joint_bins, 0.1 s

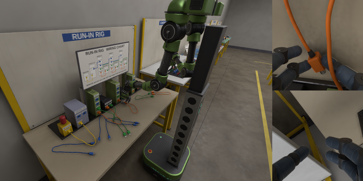R joints 42 -16 125 -20 -86 -100, 347 -447 244, 41 8 -91, 41 87 26, 23, tips 0 -21 146, 12 20 147, -12 19 146. L joints -7 2 72 -28 -66 -82, 489 187 26, 11 -26 -96, 22 95 -23, 20, tips 0 13 145, 12 -31 146, -12 -16 147. Torso joints 817. Base. Camera -258 1066 843, 50 -71 -50, -80 -60 5

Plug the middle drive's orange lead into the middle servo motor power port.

128 128 128 128 128 128 46 128 128 128 128 128 128 128 128 128 125 128 127 128 130 126 10 128 128 128 128 128 128 128 128 128 128 128 128 128
